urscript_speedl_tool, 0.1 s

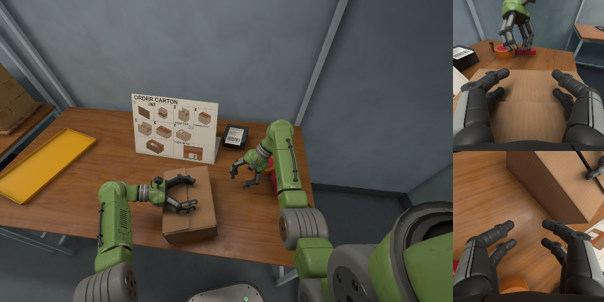R 59 676 416, -48 86 -19, -78 -31 55, 45, tips 18 -31 147, 18 30 146, -18 31 147, -18 -31 147. L -129 656 345, 93 31 18, 19 0 -98, 70, tips 18 46 147, 18 -39 147, -18 -52 146, -18 53 146. Base. Camera 797, 0 77 64, 100 0 0

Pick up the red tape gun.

speedl(in_tool([-0.087, -0.087, -0.041, 0.18, -0.34, -0.49]), a=5) # right
rq_move(163) # right
set_thumb([0.000, 0.000, 0.000]) # right
set_index([0.000, 0.000, 0.000]) # right
set_middle([0.000, 0.000, 0.000]) # right
set_ring([0.000, 0.000, 0.000]) # right
speedl(in_tool([0.000, 0.000, 0.000, 0.00, 0.00, 0.00]), a=5) # left
rq_move(127) # left
set_thumb([0.000, -0.013, 0.000]) # left
set_index([0.000, 0.000, 0.000]) # left
set_middle([0.000, 0.000, 0.000]) # left
set_ring([0.000, -0.014, 0.002]) # left
set_base([0.000, 0.000, 0.00])
